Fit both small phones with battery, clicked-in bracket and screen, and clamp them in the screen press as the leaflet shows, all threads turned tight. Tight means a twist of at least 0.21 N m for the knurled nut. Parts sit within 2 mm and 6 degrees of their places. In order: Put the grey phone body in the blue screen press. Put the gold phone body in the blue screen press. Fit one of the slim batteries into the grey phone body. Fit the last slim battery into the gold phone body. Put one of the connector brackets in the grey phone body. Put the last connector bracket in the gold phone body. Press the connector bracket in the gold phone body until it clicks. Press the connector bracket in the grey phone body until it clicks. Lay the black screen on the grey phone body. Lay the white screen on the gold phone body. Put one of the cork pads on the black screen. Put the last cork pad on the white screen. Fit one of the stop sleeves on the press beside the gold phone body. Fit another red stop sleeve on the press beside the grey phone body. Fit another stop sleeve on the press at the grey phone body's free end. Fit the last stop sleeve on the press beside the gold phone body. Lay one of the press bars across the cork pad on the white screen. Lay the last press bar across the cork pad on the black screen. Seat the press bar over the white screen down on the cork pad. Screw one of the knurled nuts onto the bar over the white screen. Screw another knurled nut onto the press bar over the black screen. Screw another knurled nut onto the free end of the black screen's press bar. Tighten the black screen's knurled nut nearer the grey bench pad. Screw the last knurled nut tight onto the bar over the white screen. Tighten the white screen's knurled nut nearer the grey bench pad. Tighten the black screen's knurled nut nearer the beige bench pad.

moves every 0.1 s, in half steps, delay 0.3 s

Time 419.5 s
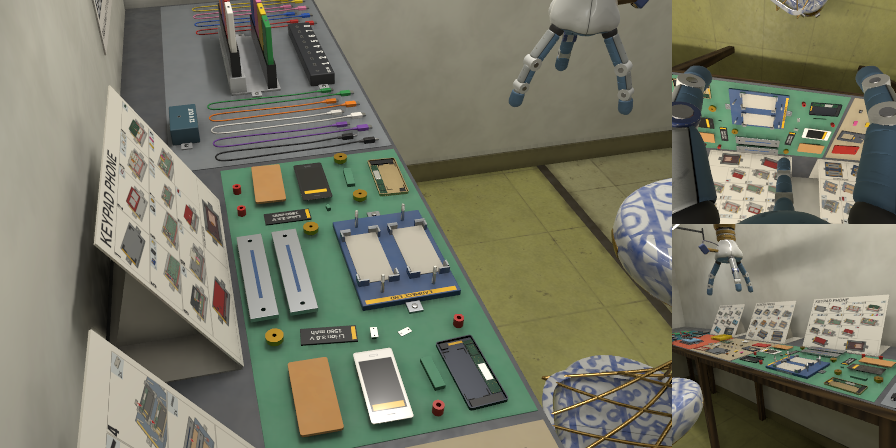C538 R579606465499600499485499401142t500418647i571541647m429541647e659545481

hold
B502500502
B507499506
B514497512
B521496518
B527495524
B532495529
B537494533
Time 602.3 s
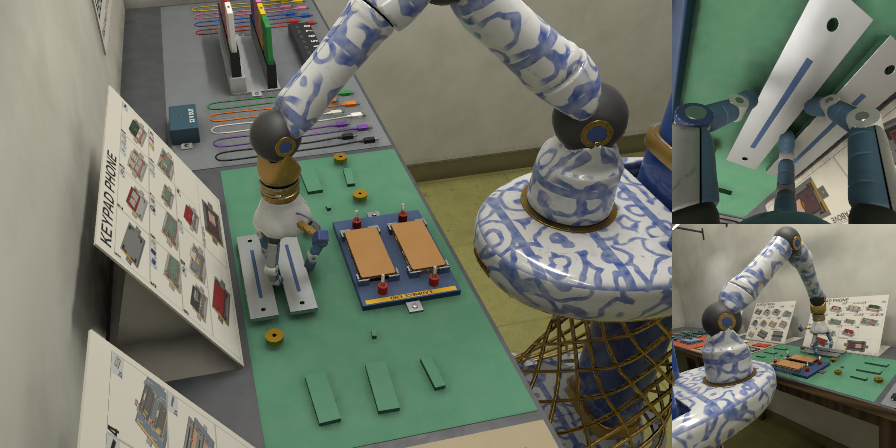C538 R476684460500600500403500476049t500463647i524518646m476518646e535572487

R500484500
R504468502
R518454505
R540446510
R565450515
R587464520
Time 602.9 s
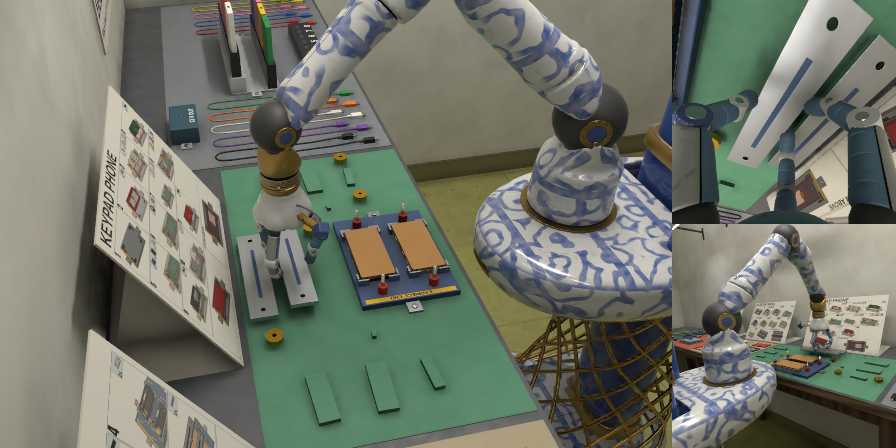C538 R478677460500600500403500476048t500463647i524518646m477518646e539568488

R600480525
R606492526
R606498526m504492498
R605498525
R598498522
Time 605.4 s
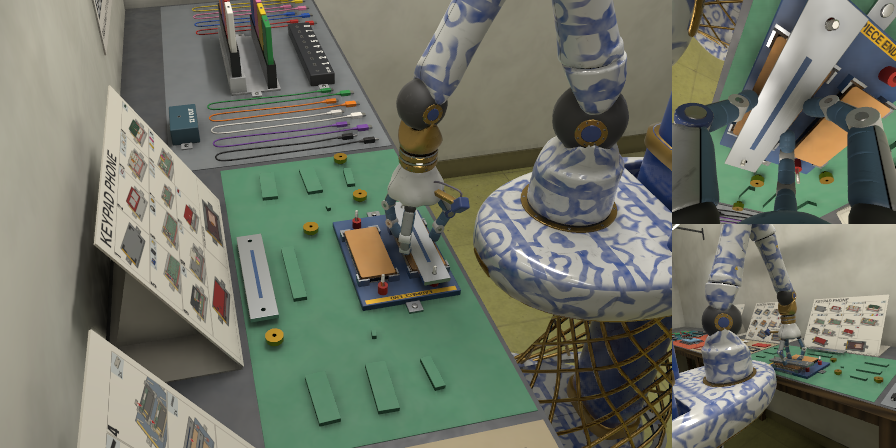C538 R529678472500600500403500477047t500463647i523517645m478518645e572549488

Rt500506499i499497500m502497500
Rt500499500i500500501m500500501
Ri501500500m499500500
Rt500499500i502500500m498500500
Rt500498500i503501500m497501500
Rt500498500i503501500m497501500
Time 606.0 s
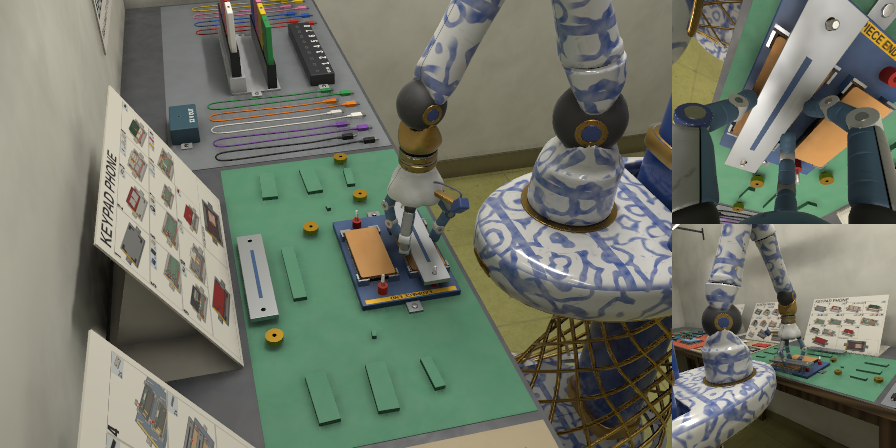C538 R529679472500600500403500477049t500461647i523518646m478519646e572549488

Rt500494499i511504500m489504500
Rt500497500i510502501m489502501
Rt500500499i509501501
Rt500502500
R500498500
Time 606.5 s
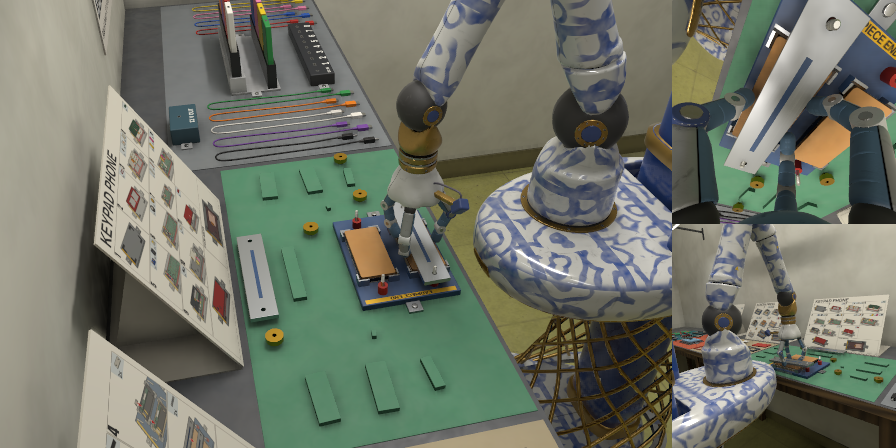C538 R529679472500600500403500477061t500456647i530521646m471521646e572549488

R500496500m498500500
R496488501
R486472497
R467470493
R438480486
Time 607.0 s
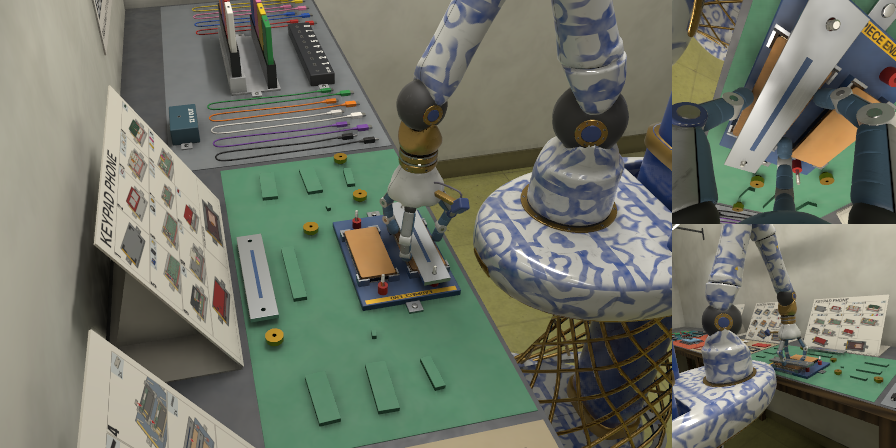C538 R529678472500600500403500477068t500458647i536521646m464521646e573549488

R415490479e439522513
R402498478e426530515
R396500477
R393500475
R394502474501500502500
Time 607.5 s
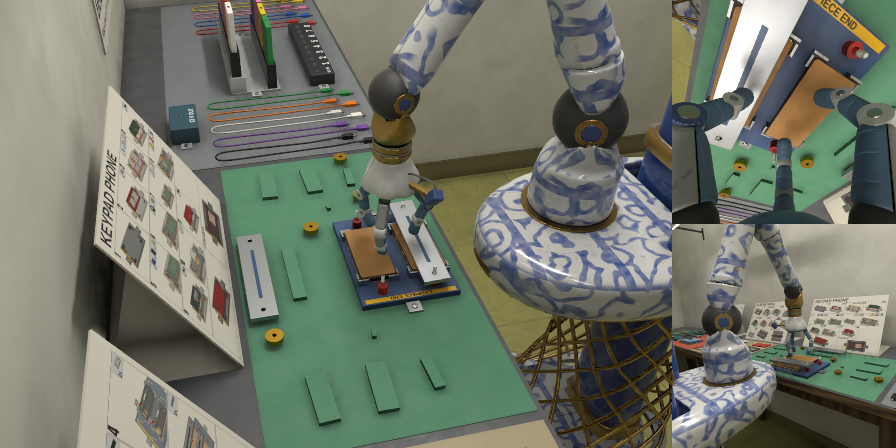C538 R513673468501600500403500477068t500458647i536521646m464521646e563552490

R395502475
R393502475
R395500475499498503500
R404504477
R418512480
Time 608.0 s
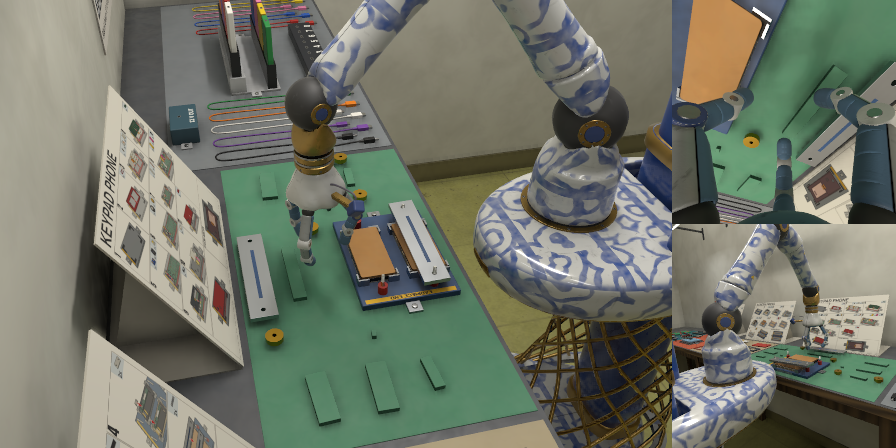C538 R484673461501600500403501477068t500458647i536521646m464521646e542566488

R440520485
R466526491
R486524497
hold
hold
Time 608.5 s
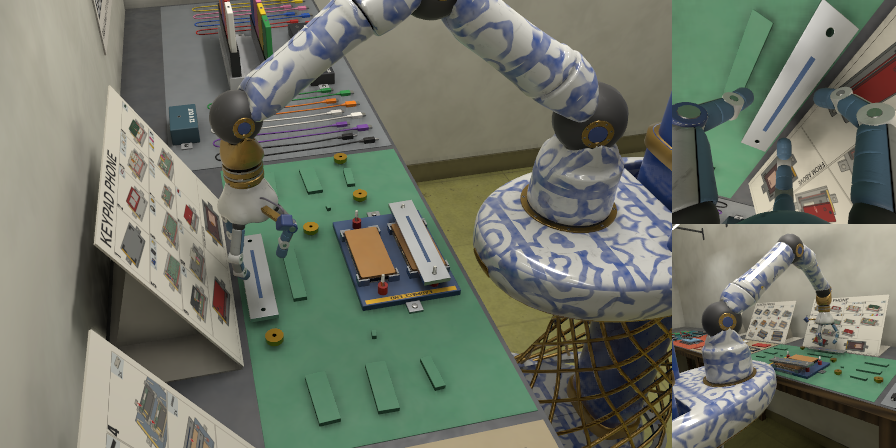C538 R462676456501600500403501477068t500458647i536521646m464521646e529580484

hold
hold
R500508500t500501500i499499500
R500516500i501500500m501499500
R500520500i501500500
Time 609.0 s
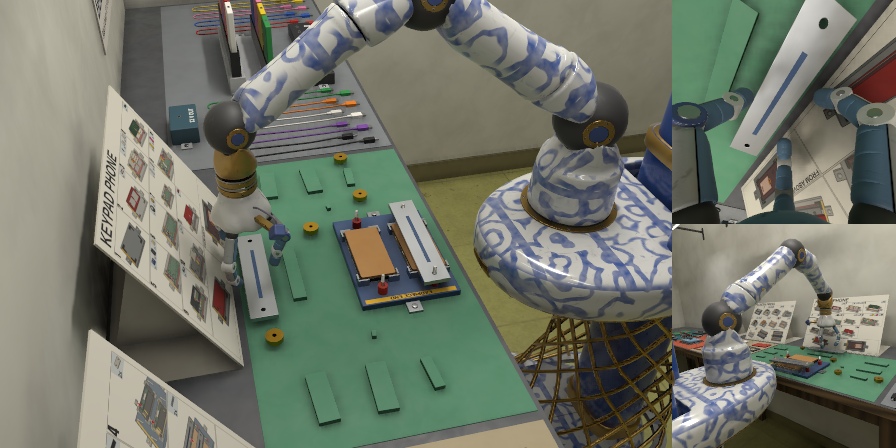C538 R461678456500600500403500477068t500458647i536521646m464521646e529580484

R500518500
R500514500e493508504
R500510500e496506505
R500506500e498504501
Re500502500
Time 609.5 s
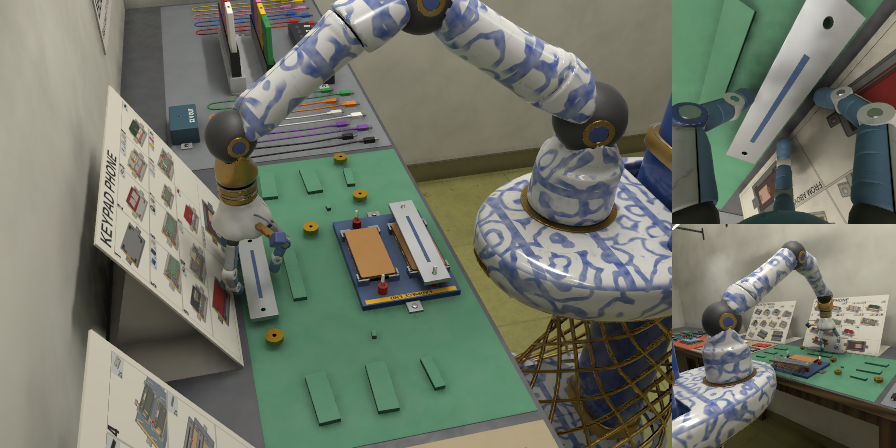C538 R461683456500600500403500477067t500459647i536521646m464521646e527582484

hold
hold
Ri498499500m502499500
Ri493496500m507496500
Ri490494500m510494500
Ri490494500m510494500
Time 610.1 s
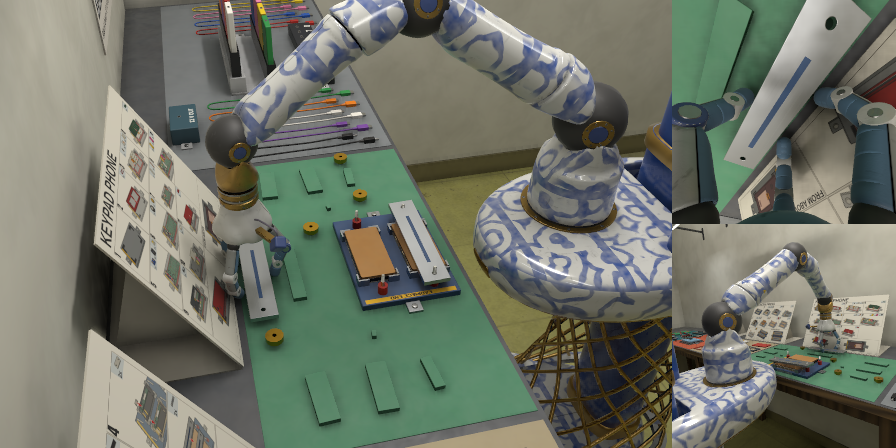C538 R461684456500600500403500477067t500458647i536521646m465520646e527583484

Ri490494500m510494500
Rt500504499i499499499m500499499
Rt500509498i498498498m502498498
Rt500512497i497496497m503496497
Rt500510498i496495498m504495498
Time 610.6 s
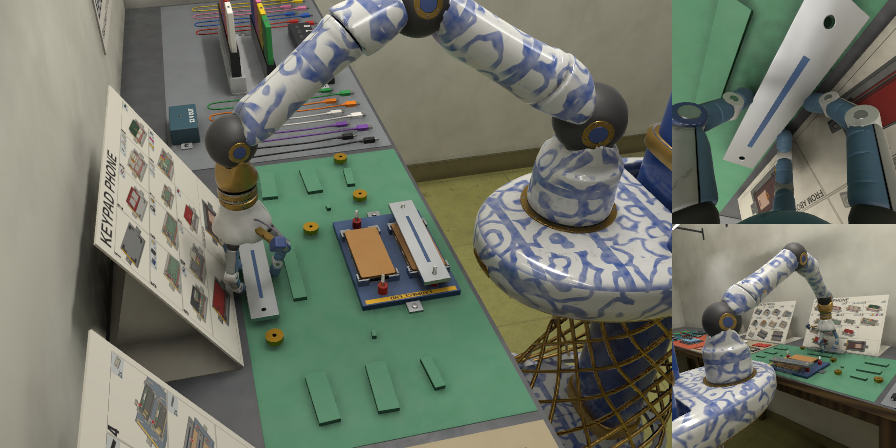C538 R461684456500600500403500477051t500458647i525515647m476515647e527583484

Rt500510498i495493498m505493498
Ri496493498m504493498
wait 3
Ri498493499m503493499
R501496502
hold
hold
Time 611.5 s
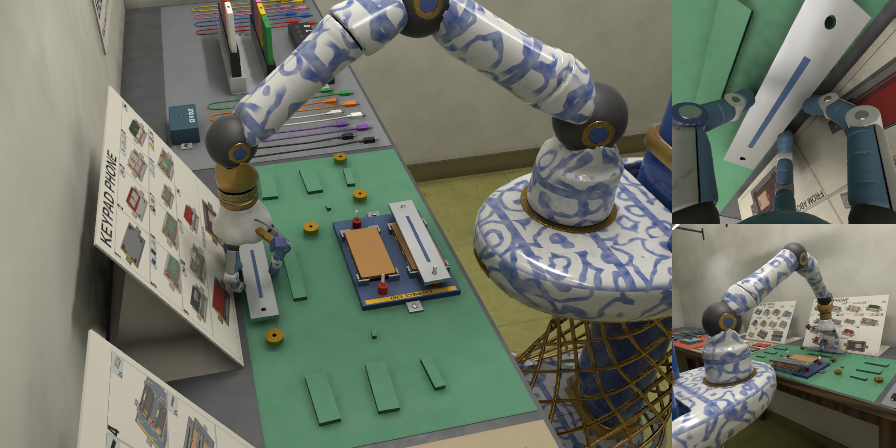C538 R461684456500600500403500477049t500460646i524515645m476515645e527583484

Rm502492498
hold
hold
R500496500
R500490500t500510498i499493498m501493498
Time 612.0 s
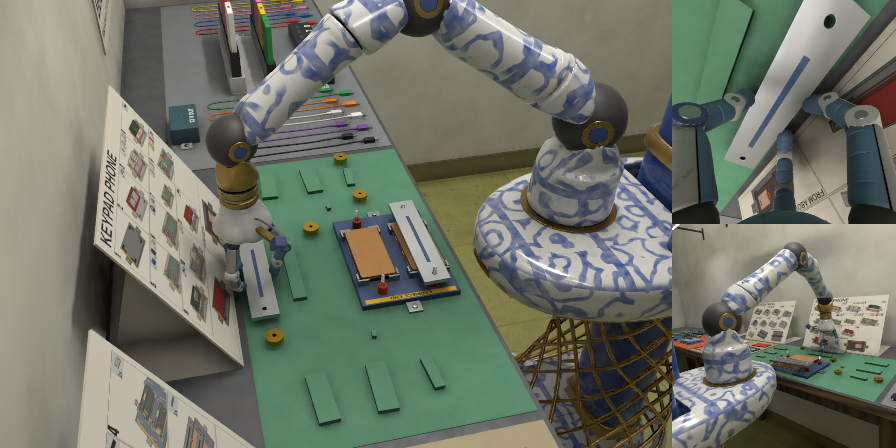C538 R461684456500600500403500477049t500459646i525515646m476515646e527583485

R503476501500506500500
R508462502500514500500
R522452505502536499500
R534450509502560499500
R545460511500578500500
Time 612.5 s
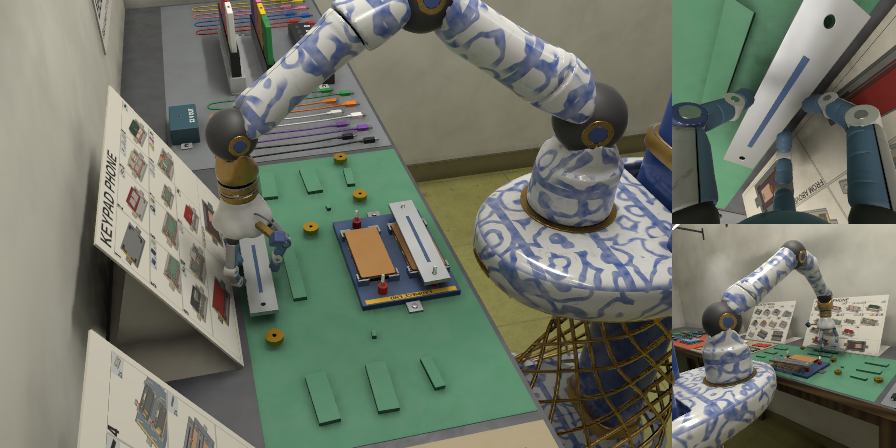C538 R462679456500600500402500482049t500459647i525514645m476514646e529580485

R551474512500588500500
R554484513502590499500
R554490513502592499500
R552492514502592499500e539466491
R554496513500592500500e538470492
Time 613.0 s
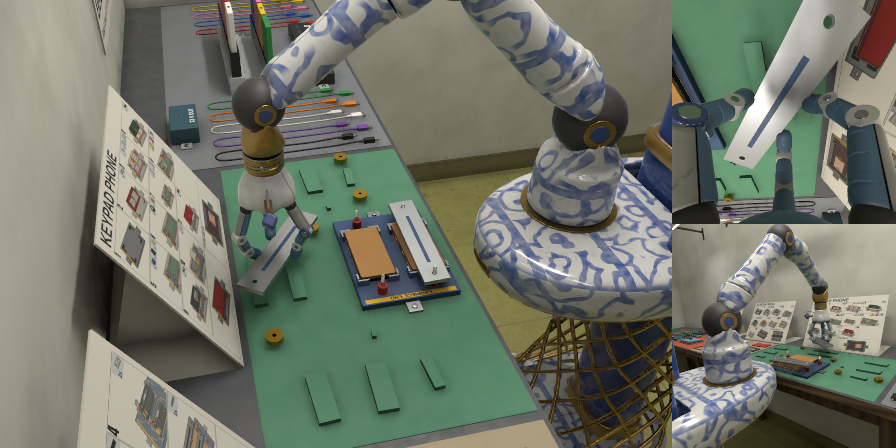C538 R474670459500600500415500553049t500459647i525514645m476514646e541567481

R554498513500592500500e540472488
R554498513502592499500e540476488
R552496514502592499500
R552496514502590499500
R553498511500590500500
